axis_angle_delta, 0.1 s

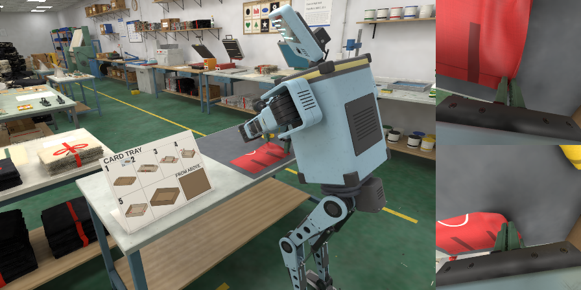R 441 -126 851, -37 6 -93, -2 -100 -5, 2. L 304 -135 816, 2 7 -100, 5 -100 -7, 7. Base. Camera -525 1045 1474, 72 -58 -40, -64 -76 -5

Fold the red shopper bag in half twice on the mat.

right position: 0.0 0.0 0.0; gripper: 0.5
left position: 0.0 0.6 -0.4; rotation: 0.93 0.33 0.18 0.6; gripper: 0.7
base: 0.0 0.0 0.0
